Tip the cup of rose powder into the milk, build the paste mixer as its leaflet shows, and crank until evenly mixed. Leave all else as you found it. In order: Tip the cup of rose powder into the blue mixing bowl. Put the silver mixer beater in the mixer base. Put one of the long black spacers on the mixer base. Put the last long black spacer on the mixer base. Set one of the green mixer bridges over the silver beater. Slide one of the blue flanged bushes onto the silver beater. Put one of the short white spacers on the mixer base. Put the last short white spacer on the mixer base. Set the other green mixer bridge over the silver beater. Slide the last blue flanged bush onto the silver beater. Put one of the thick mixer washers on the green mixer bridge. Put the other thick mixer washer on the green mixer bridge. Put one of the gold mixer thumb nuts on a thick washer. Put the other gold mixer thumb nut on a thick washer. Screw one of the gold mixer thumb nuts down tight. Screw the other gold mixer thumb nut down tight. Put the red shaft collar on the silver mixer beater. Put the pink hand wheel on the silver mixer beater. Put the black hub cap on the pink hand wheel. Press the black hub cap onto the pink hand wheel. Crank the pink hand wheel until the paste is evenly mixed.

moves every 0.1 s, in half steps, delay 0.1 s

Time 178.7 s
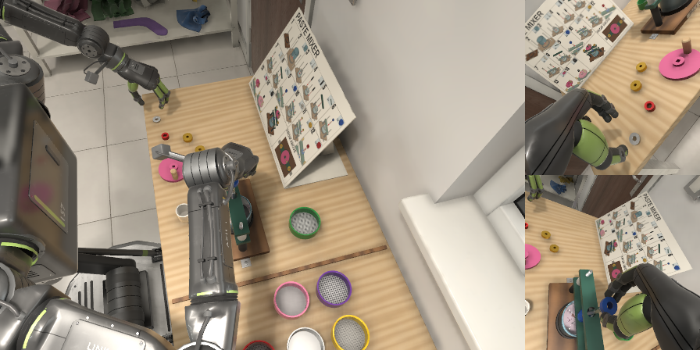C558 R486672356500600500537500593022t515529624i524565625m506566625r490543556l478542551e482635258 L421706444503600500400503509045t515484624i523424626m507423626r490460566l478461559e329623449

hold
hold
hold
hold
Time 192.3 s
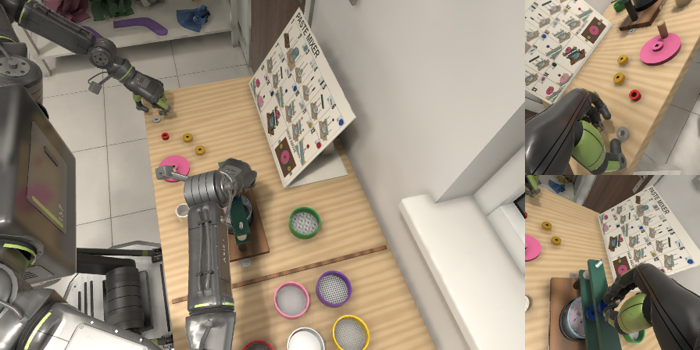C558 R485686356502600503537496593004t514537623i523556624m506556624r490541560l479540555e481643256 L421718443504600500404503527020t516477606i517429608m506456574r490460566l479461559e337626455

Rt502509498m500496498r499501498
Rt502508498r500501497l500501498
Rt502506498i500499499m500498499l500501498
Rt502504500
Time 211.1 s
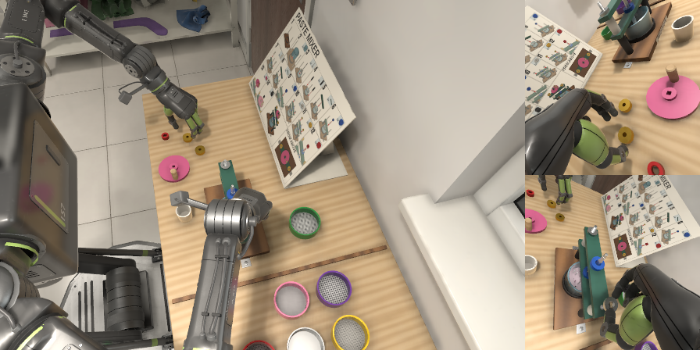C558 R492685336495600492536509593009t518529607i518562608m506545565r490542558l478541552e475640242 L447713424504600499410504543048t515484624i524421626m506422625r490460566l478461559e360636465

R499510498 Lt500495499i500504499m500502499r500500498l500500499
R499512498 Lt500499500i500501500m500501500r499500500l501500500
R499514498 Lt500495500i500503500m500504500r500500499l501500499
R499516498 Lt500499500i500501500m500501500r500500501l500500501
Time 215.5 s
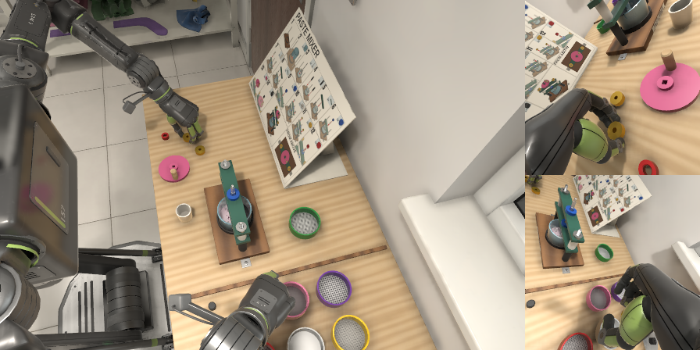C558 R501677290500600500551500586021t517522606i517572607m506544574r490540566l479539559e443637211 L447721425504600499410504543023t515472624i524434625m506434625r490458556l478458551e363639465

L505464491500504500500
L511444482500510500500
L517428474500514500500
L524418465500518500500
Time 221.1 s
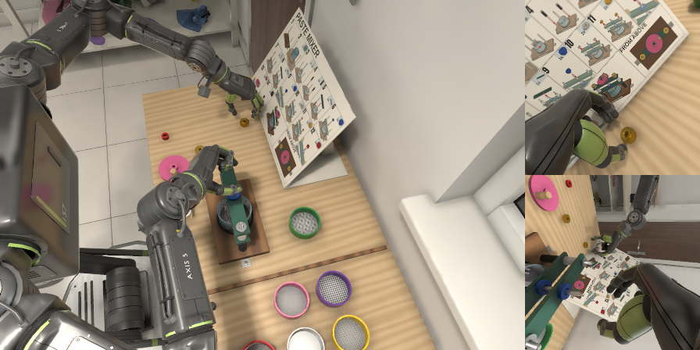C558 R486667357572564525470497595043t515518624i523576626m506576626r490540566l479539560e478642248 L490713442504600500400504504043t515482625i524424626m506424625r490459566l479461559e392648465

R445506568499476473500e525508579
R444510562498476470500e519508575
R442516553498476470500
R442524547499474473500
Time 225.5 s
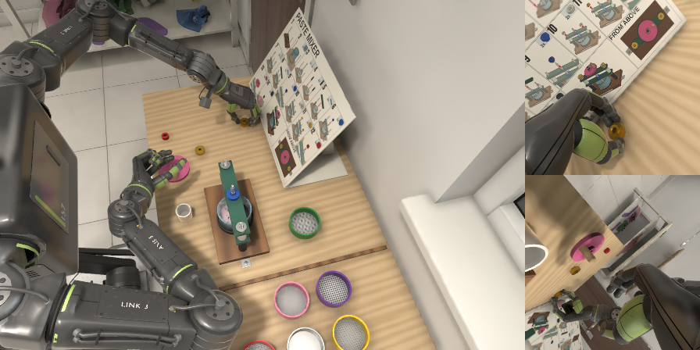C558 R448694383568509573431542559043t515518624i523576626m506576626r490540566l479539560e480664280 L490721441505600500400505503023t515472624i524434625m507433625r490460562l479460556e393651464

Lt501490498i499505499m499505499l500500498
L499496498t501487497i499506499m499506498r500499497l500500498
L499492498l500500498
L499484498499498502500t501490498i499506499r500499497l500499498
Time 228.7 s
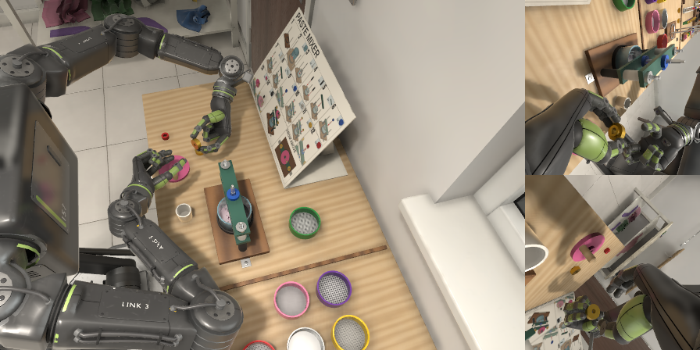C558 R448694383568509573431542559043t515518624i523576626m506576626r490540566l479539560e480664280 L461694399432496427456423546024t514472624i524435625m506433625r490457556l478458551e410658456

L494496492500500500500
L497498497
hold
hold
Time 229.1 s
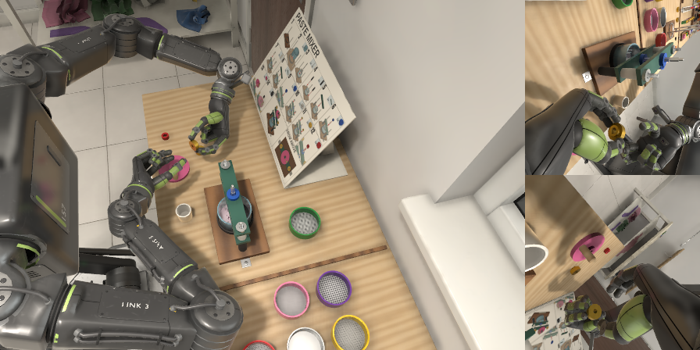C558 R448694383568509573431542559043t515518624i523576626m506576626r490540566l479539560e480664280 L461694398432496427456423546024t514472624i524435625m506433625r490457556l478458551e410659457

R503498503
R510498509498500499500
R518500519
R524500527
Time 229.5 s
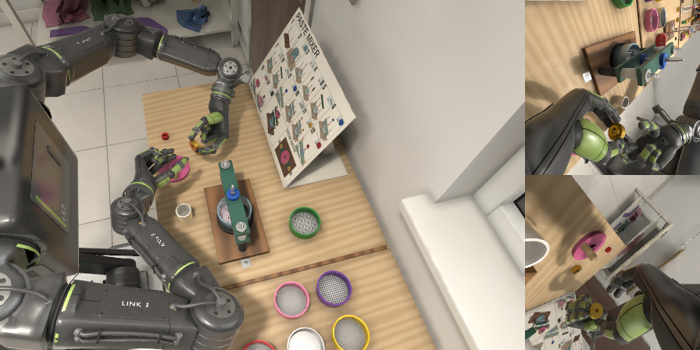C558 R451694386568510573431543559043t515518624i523576626m506576626r490540566l479539560e481662281 L461694398431496427456423546024t514472624i524435625m506433625r490457556l478458551e410659457

R527500530499500502500
R526500528
R521500522
R514500516
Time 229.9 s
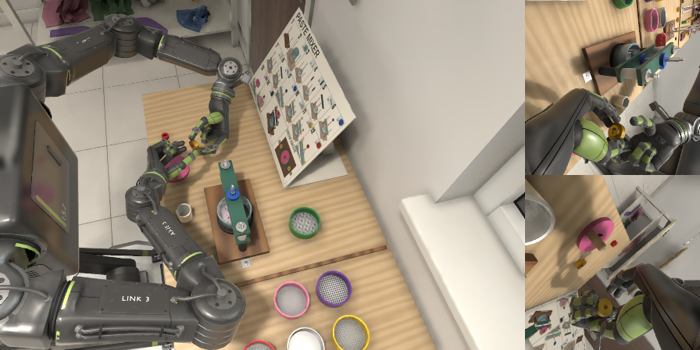C558 R456694393568511572431543559043t515518624i523576626m506576626r490540566l479539560e482660284 L461694398431496427456423546024t514472624i524435625m506433625r490457556l478458551e410659457

R510498509
R505498503
hold
hold
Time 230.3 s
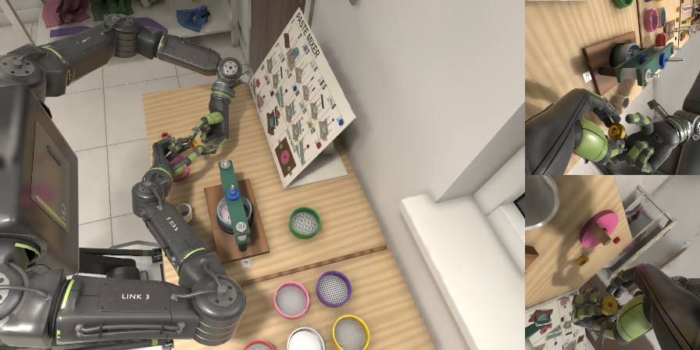C558 R458694394568511572431543559043t515518624i523576626m506576626r490540566l479539560e482660285 L461694398431496427456423546024t514472624i524435625m506433625r490457556l478458551e410658457

Rt500506500i500494500m500494500
Rt500512500i500488500m500488500
Rt500512500i500487500m500487500
Rt500509500i500494499m500494499
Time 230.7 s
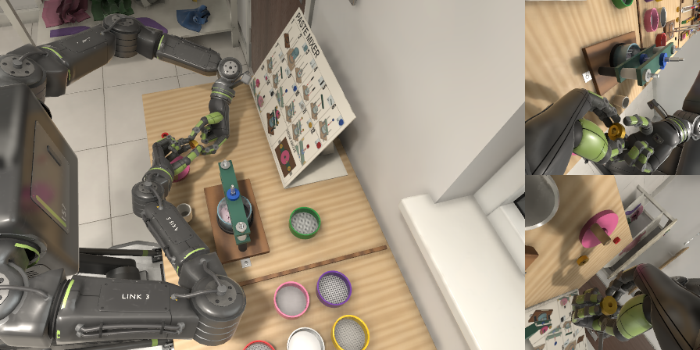C558 R458694394568511572431543558027t515526624i524568626m506568626r490540566l479539560e482660285 L461694398431496427456423546024t514472624i524434625m506433625r490457556l478458551e410658457

Rt500499500i500498499m500498499
Rt501505498i499496498m500497498r500500499l500500499
Rt501510497i499493499m500494498r500500497l501500497
Rt501514496i499492498m500493497
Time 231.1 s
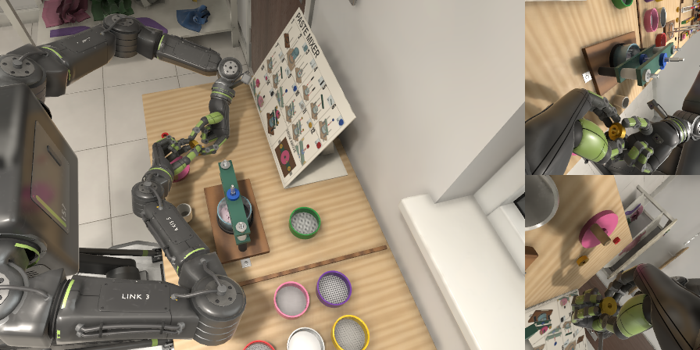C558 R458694394568511573431543558024t515527624i524566625m506566625r490540565l479539559e482660285 L461694398431496427456423546024t514472624i524434625m506433625r490457556l478458551e410658457

Rr500500497l501501497
Ri499491498m500492498r500500497l501500497 Lt501492498i499505499m500505498
Ri499492498l500500498
Rr499500497l500500498
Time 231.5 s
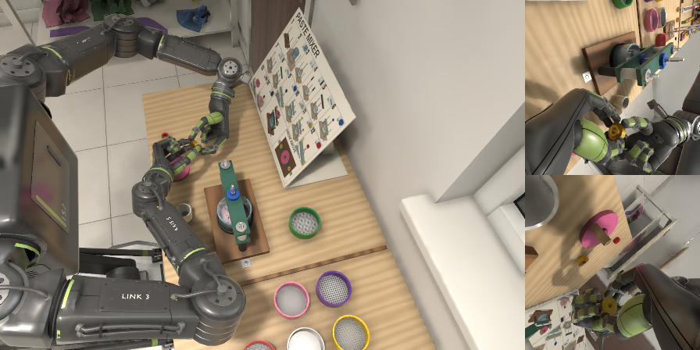C558 R458694394568511573431543558022t515528624i524565626m506565626r491540561l479539555e482660285 L461694398431496427456423546024t514472624i524434625m506433625r490457556l478458551e410658457

hold
Rr500501497l500501498 Lt501494499i499504499m500504499
Lt500498500i500501500m500501500
Lt500501500i500499500m500499500
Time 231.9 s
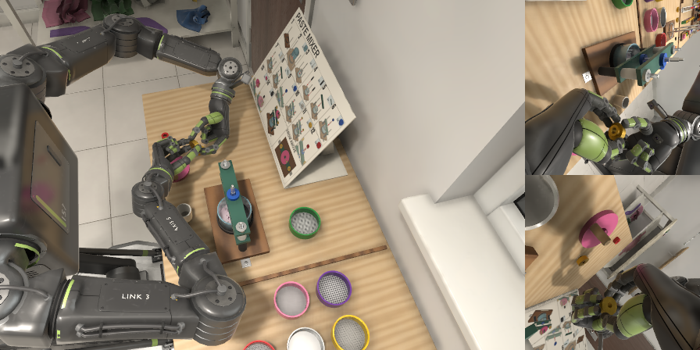C558 R458694394568511573431543558022t515528624i524565626m506565626r490541558l479540553e482660285 L461694398432496427456423546024t515473624i524434625m506433625r490457556l478458551e410659457

Rr499501498l500501498 Lt500503500i500497500m500497500
Lt500505500i500495500m500495500
Lt500508500i500491500m500492500r500500503l500502504
Rr500502499 Lm500494500r500501504l500501503
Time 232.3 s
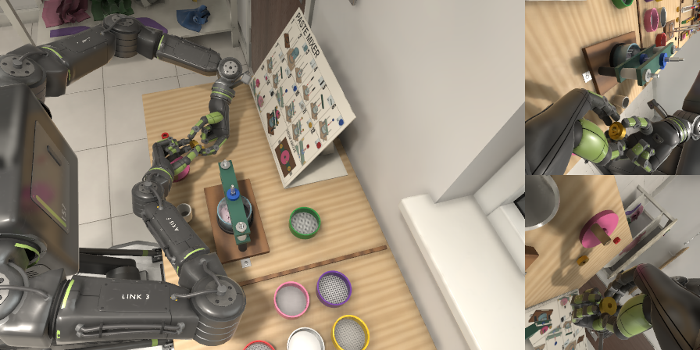C558 R458695394568511572431543559022t515528624i524565626m507565626r490542556l478541551e482660285 L461694398431496427456423546036t515478624i524428626m506427626r490458557l478459552e410658457

Li500496500r500502507l501502505
Lr500501504l500500503
Lr500500503l500500503
Lr500500502l500500502
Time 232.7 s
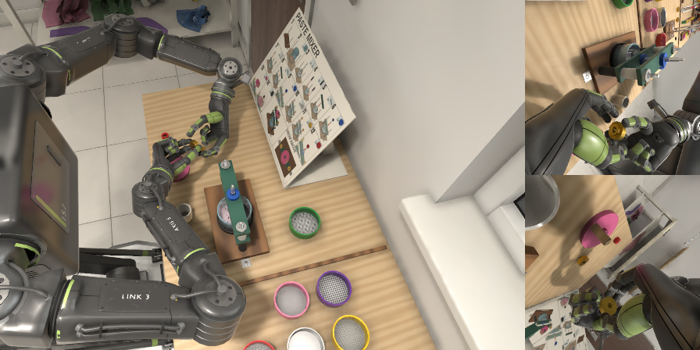C558 R458695394568511572431543559022t515528624i524565626m507565626r490543555l478541551e482660285 L461694398431496427456423546043t515482624i524424626m506424626r490459563l478460556e410658457

hold
Lr500500502l501500501
Lr500500502l501500501
L501498498
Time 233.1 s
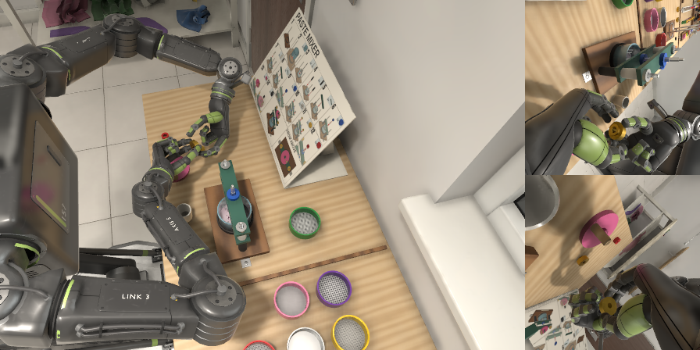C558 R458694394568511572431543559022t515528624i524565626m507565626r490543555l478541551e482660285 L461694398431496427456423546043t515482624i524424626m506424626r490459565l479460558e410658457

R494498492 L505498503l500501501
R488496484 L511498511
R484492475499502502500 L518500519502500499500
R482488468498506506500 L523502523503502495500
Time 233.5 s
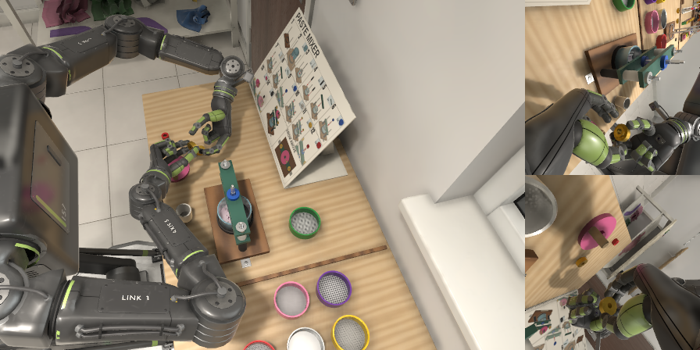C558 R456694391568511572431542559022t515528624i524565626m507565626r490543555l478541551e482660284 L463694401431496427455423546043t515482624i524424626m506424626r490459566l479461559e412659456

R488480466498510514500 L519504522508504486500e518490494
R502472468496514522500 L510506515512506478500e506484502
R512466470495516526500 L499506510515508473500
R518464472497518528500 L493506504518508470500
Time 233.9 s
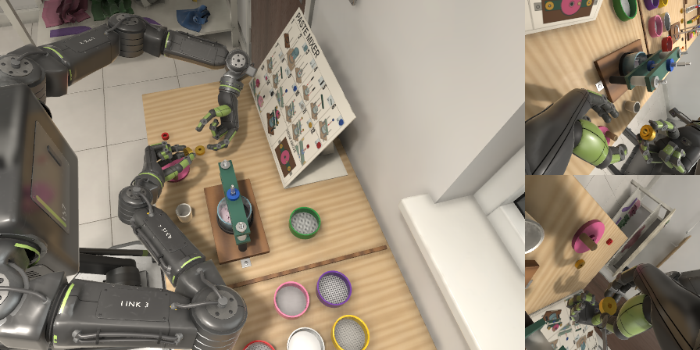C558 R456689384572524565431534564022t515528624i524565626m507565626r490543555l478541551e483657280 L466697405429513431446427542043t515482624i524424626m506424626r490459566l479461559e413656456

R522464473497520528500 L491504504518508470500
R523464475495520528500 L491504504518508470500
R525464476494520530500 L491506502519510468500
R527464476496520530500t502513497m499493497e506452477 L491506502519510468500
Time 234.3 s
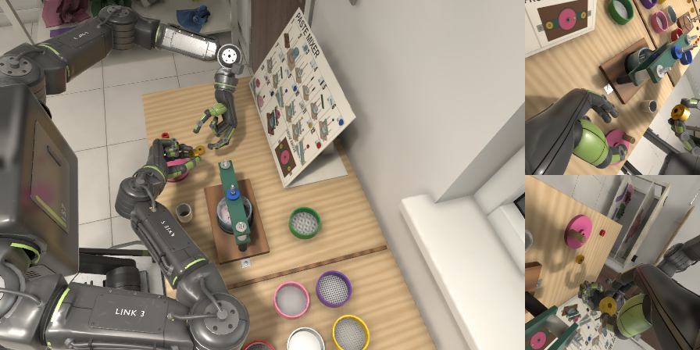C558 R461682378574542553436521574022t515528624i524565626m507565626r490543555l478541551e484649275 L464700407431539439432436536043t515482624i524424626m506424626r490459566l479461559e408653459

R528466474496520530500e503458472 L491506502516508469500
R527470470495520528500e500466469 L489506503516508469500
R524472465495520528500e497468466 L489506503518510470500
R522474463497520528500e497466458 L489506501518508470500
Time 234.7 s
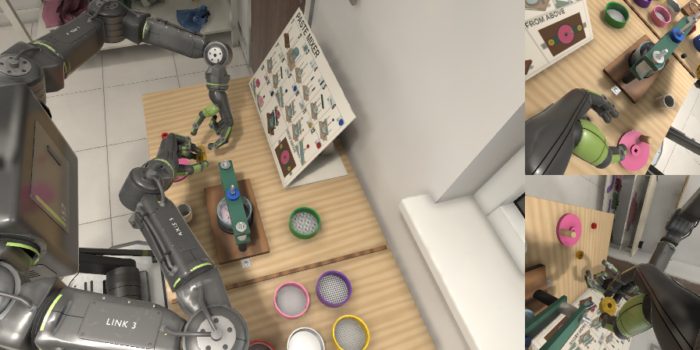C558 R467676372569560540444510582022t516527624i524565626m506564625r490543555l478541551e484641268 L463702408439562451421449534043t515482624i524424626m506424626r490459566l479461559e401650462

R523478459496520530500 L489508501518508470500e468490512
R521478458494520530500 L487508501518508470500
R525478459495518528500 L491504502517510467500
R525490459496518530500 L487510501516510469500
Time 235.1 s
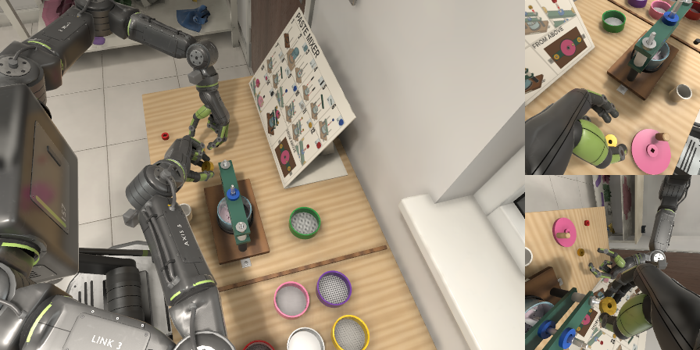C558 R472673363559576528455502589022t516527624i524565626m506564625r490543555l478541551e482634258 L461705410453581465413464533043t515482624i524424626m506424626r490459566l479461559e394648464

R527492460496520530500 L487508503518508470500
R529492460494520530500 L487508503519508468500
R529494460494520530500 L487510501517510467500
R531498461494520530500 L487510501516508469500
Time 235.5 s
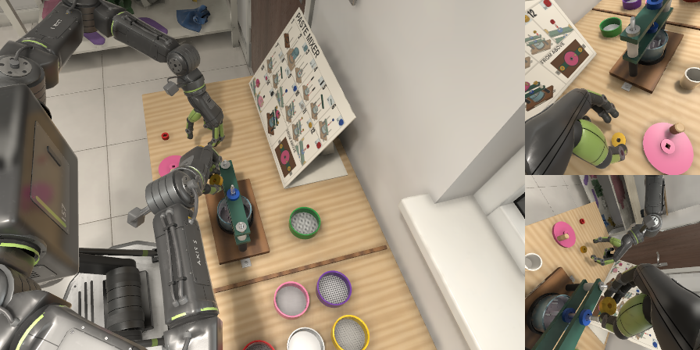C558 R477672355545587519468496595022t516527624i524565626m506564625r490543555l478541551e479632251 L460708411470593478409479535043t515482624i524424626m506424626r490459566l479461559e387646466

R531500461495518528500t500514497 L487510503518508470500
R531500461497518528500 L487510503518508470500
R529504462496520530500 L487510501516508471500
R529508462494520530500 L489510501515508475500
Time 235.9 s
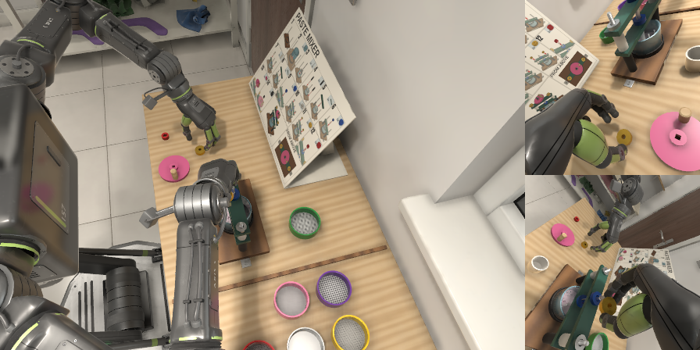C558 R484673345524597510485494599022t515527624i524565626m506564625r490543555l478541551e475633242 L458711413495600493408498540043t515482624i524424626m506424626r490459566l479461559e377645466

R531510463495518528500 L492506500511506482500
R528514464495518528500 L496502499507504489500
R522516471496516522500 L498500499503502495500
R516518479498512516500
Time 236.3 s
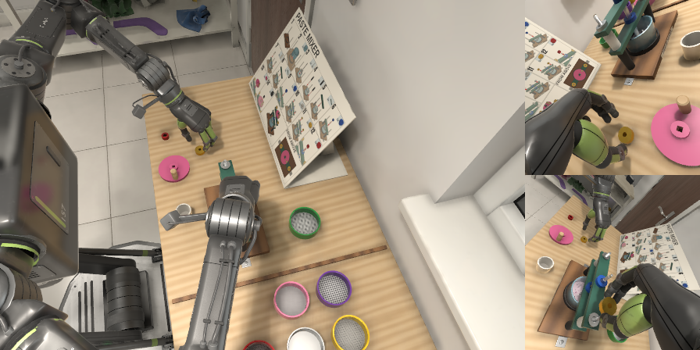C558 R490676337504600504499496600022t515527625i524565626m506564625r490543555l478541551e473635239 L458712413504600500410504543043t515482624i524424626m506424626r490459566l479461559e374644466

R509514488497506510500
R502508494
R499502498
R499500498
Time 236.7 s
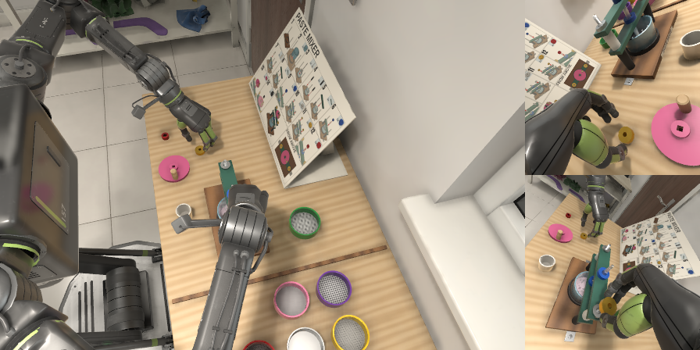C558 R491679336500600503502497600022t515527625i524565626m506564625r490543555l478541551e473636238 L458712413504600499410504543043t515482624i524424626m506424626r490459566l479461559e374644466

hold
hold
hold
hold
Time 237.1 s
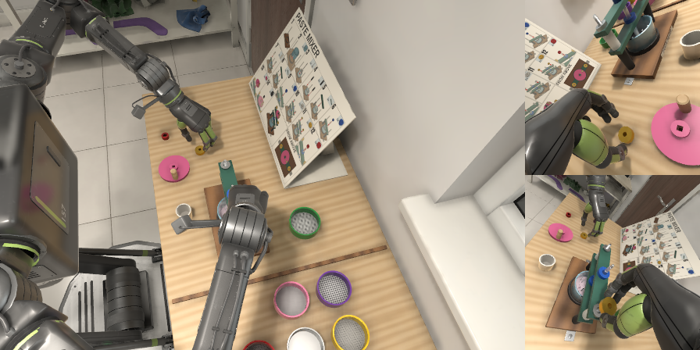C558 R491679336500600503502497600022t515527625i524565626m506564625r490543555l478541551e473636238 L458712413504600499410504543043t515482624i524424626m506424626r490459566l479461559e374644466

L498498499
R496498499 L498500499
hold
hold
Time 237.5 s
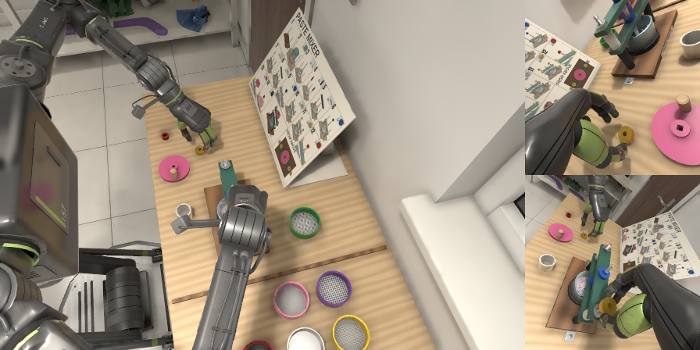C558 R491679336500600503502497600022t515527625i524565626m506564625r490543555l478541551e473636238 L458712413504600500410504543043t515482624i524424626m506424626r490459566l479461559e374644466

hold
L498504499
R500498500499502502500 L499512498
R500500500498502501500 L499520498
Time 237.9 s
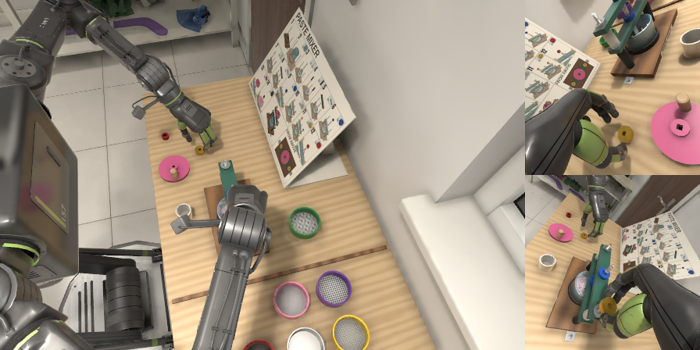C558 R491679336500600503503497600022t515527625i524565626m506564625r490543555l478541551e473636238 L457714413504600500410504543043t515482624i524424626m506424626r490459566l479461559e374645466

R499502502498500501500 L501526498
R499504502498498501500 L501526498
R498506499 L498522499
R499510498498500499500t500514496i498492498m501494498 L498512499501498498500
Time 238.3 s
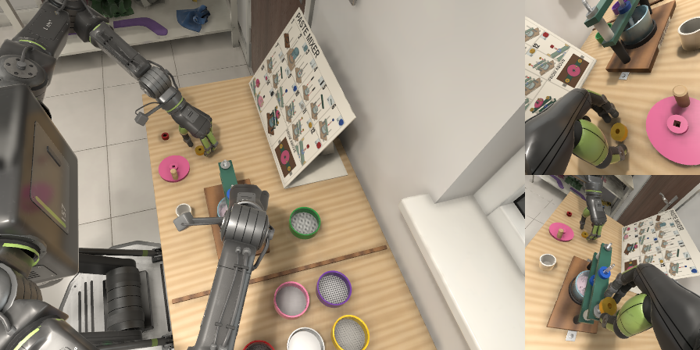C558 R491680336499600501502499600022t515527625i524565626m506564625r490543555l478541551e474637240 L458720413504600500410504543043t515482624i524424626m506424626r490459566l479461559e376647466

R499512498 L499506498t500494500i499507500m500506500
R498512499e501498502 Lt500488500i499513500m500512500
R498512499 Lt500488500i500513500m500513500
R498508499 Lt501498499i500502499m500502499
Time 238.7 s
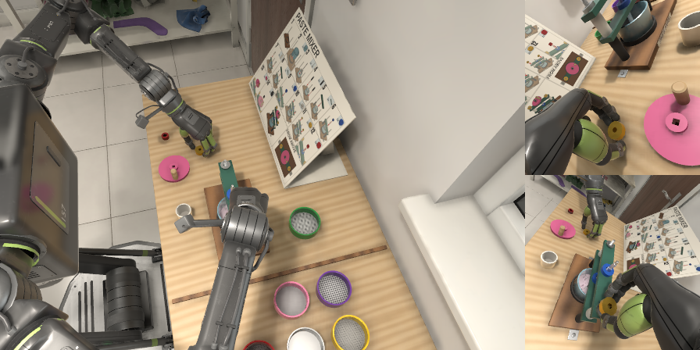C558 R491684336499600500502500600022t514527624i523564626m507565626r490543555l478541551e474637240 L458721413505600500410504542025t514473625i524434626m506434626r490459566l479461559e376648466

R499506498 Lt501494498i500503498m500502498r500500498l500500499
Lt501488496i499505498m500504497r500500497l501500497
Lt501486497i499507499m500506498
Lt501488497r500500497l501499497
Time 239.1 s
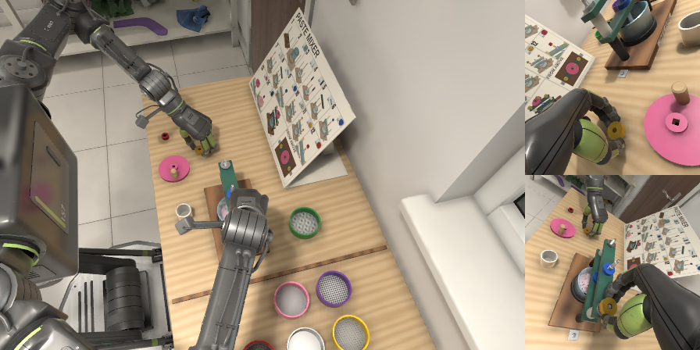C558 R491684336499600501502499600022t514527624i523564626m507564626r490543555l478541551e474637240 L458721413505600500410504542023t515472623i524434625m506434624r490459564l479461557e376648466

Li499507498r500500497
Rt503515496i499493498 Ll500500498
Lr500500497l500500498
hold
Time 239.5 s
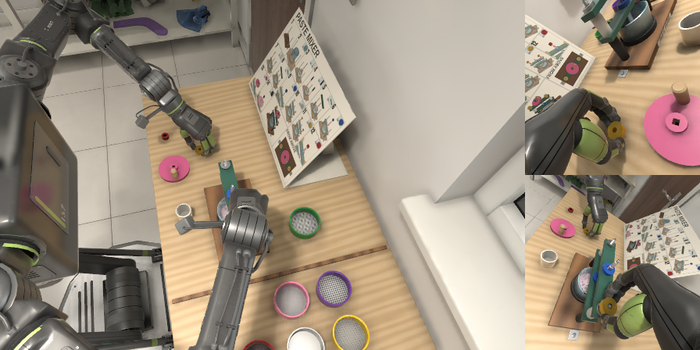C558 R491684336499600501502500600022t514527624i524564626m507564626r490543555l478541551e474637240 L458721413505600500410504542022t515472624i524434625m506434625r491459560l479460554e376648466

Lt501488497r499500497l500499498
hold
L499492498
L499482498500502500500r500499499l500499499
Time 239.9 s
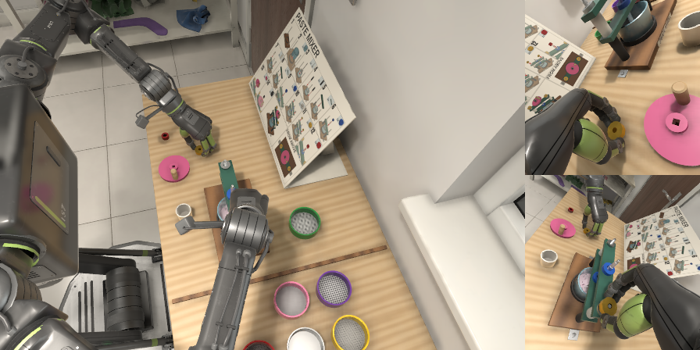C558 R491684336499600501502500600022t515527624i524564626m507564626r490543555l478541551e474637240 L458721413505600500410504542023t515472624i524434625m506434625r490460558l478459552e376648466

L502462492500506500500
L507442488500510500500
L514424479500516500500r500499499l500499499
L516414471500522500500
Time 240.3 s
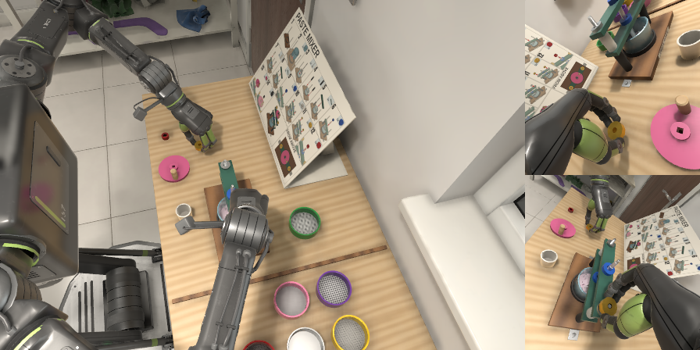C558 R491684336499600500502500600022t515527624i524564626m507564626r490543555l478541551e474637240 L459711411504600499412504547023t515472624i524434625m506434625r490459557l478459552e376646466

L519410468500526500500e531482502
L521408466500526500500
L522410463500526500500
L526416455500526500500
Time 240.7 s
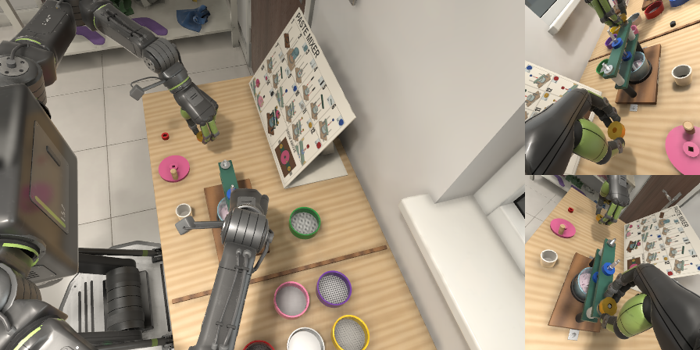C558 R491684336499600500502500600022t515527624i524564626m507564625r490543555l478541551e474637240 L464689403504600499425504565023t515472624i524434625m506434625r490458556l478458551e385642466

L533430447500526500500
L539444438500526500500
L546464429500524500500e598492472
L547482426500522500500
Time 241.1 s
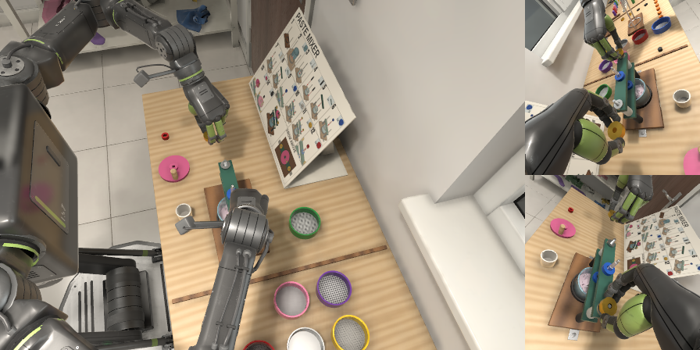C558 R491684336499600500502500600022t515527624i524564626m507564625r490543555l478541551e474637240 L473677390504600498439504579022t515472624i524434625m506434625r490458556l478458551e404640462

L540498436500520500500
L529506452500516500500
L515508473
L505506489498502499500
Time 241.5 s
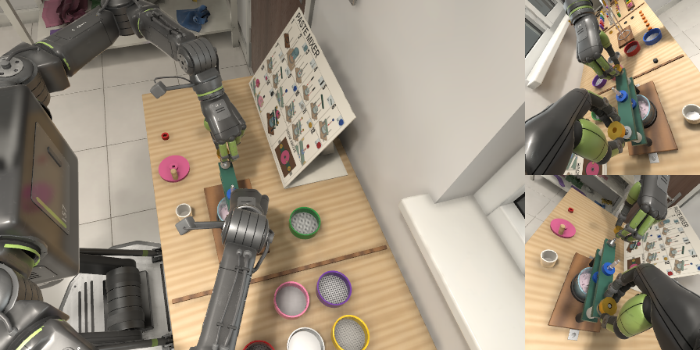C558 R491684336499600501502499600022t515527624i524564626m507564625r490543555l478541551e474637240 L480678379503600498448503586022t515472624i524434625m506434625r490458556l478458551e418641456

hold
Rt503515496m499494498
L498498499501500498500
hold
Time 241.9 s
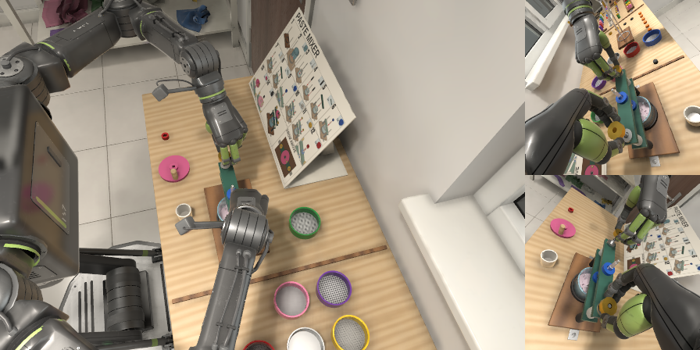C558 R491684336499600501502499600022t515527624i524564626m506564625r490543555l478541551e474637240 L480678378503600497449504586022t515472624i524434625m506434625r490458556l478458551e418642456

hold
hold
L500500500
L500500500501500502500
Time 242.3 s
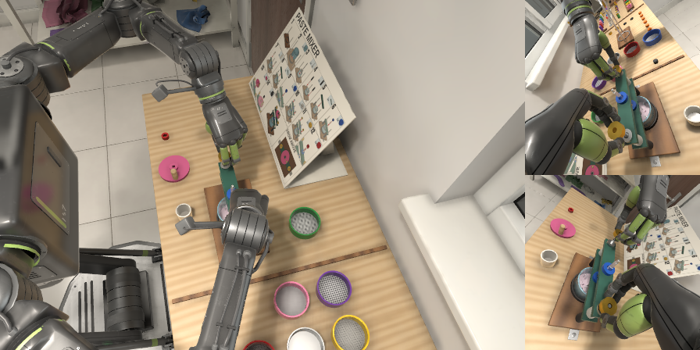C558 R491684336499600501502499600022t515527624i524564626m506564625r490543555l478541551e474637240 L481679378503600497449504586022t515472624i524434625m506434625r490458556l478458551e418642456

L499502498
L499504498502500501500
L498508499
L498510499
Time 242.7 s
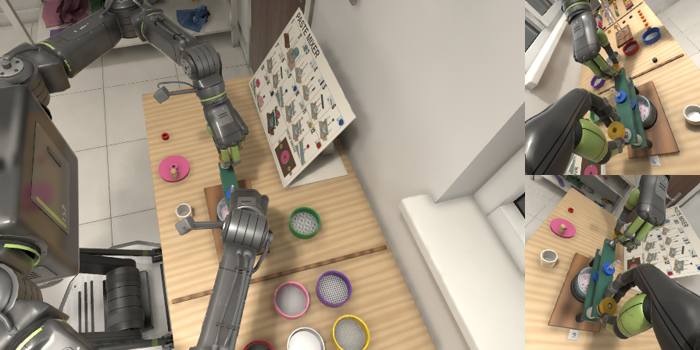C558 R491684336499600501502499600022t515527624i524564626m506564625r490543555l478541551e474637240 L481680378502600499449502586022t515472624i524434625m506434625r490458556l478458551e418642455

L498512499
L498512499
L498512499
L498510499
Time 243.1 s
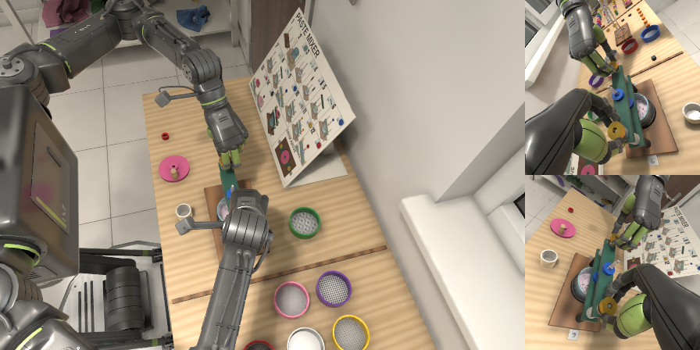C558 R491684336499600501502499600022t515527624i524564626m506564625r490543555l478541551e474637240 L481683378502600499449502586022t515472624i524434625m506434625r490458556l478458551e418644455

L498506499
Lm500504499r500499499
hold
hold
